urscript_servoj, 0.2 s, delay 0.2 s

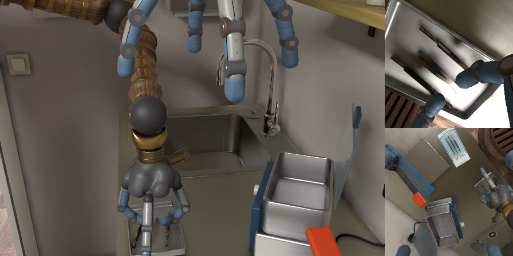R joints -46 104 74 112 71 99 21, 596 -323 510, 0 0 -100, 0 100 0, 195, tips 0 -110 179, 109 0 179, 0 109 179, -109 0 179. L joints 20 76 -114 105 -111 71 79, 531 -36 39, 0 0 -100, 98 -22 0, 27, tips 0 26 163, 140 0 162, 0 -21 163, -140 0 162. Torso joints 529. Camera 473 -830 649, 17 89 -41, 98 -19 0
servoj([-0.8057, 1.8238, 1.2956, 1.9508, 1.2331, 1.7205, 0.3642]) # right
rq_move(0) # right
set_thumb([0.000, -0.110, 0.179]) # right
set_index([0.109, 0.000, 0.179]) # right
set_middle([0.000, 0.109, 0.179]) # right
set_ring([-0.109, 0.000, 0.179]) # right
servoj([0.3416, 1.3307, -1.9971, 1.8278, -1.9324, 1.2388, 1.3780]) # left
rq_move(219) # left
set_thumb([0.000, 0.026, 0.163]) # left
set_index([0.140, 0.000, 0.162]) # left
set_middle([0.000, -0.021, 0.163]) # left
set_ring([-0.140, 0.000, 0.162]) # left
set_torso([0.529])

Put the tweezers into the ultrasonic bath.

servoj([0.3420, 1.3252, -2.0024, 1.8242, -1.9433, 1.2310, 1.3785]) # left
rq_move(233) # left
set_thumb([0.000, 0.021, 0.160]) # left
set_index([0.143, 0.000, 0.159]) # left
set_middle([0.000, -0.014, 0.159]) # left
set_ring([-0.144, 0.000, 0.159]) # left
